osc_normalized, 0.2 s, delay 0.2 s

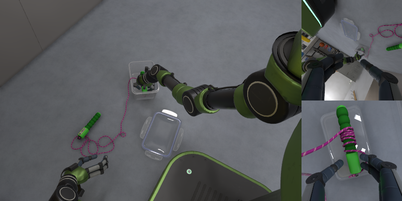R 571 -527 45, 12 -23 -97, -89 -46 0, 39, tips 0 -29 146, 12 27 146, -12 28 147. L 480 2 267, -18 -87 -47, 90 5 -44, 40, tips 0 29 145, 12 -28 147, -12 -28 147. Camera 217 180 1145, 21 -50 -84, -87 -48 7

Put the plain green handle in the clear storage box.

[-0.001, 0.004, 0.251, 0.000, 0.000, 0.000, 0.31, 0.000, 0.000, 0.000, 0.000, 0.000, 0.000, 0.000, 0.000, 0.000, 0.000, 0.000, 0.000, 0.000, 0.000, 0.000, 0.37, 0.000, 0.000, 0.000, 0.000, 0.000, 0.000, 0.000, 0.000, 0.000]
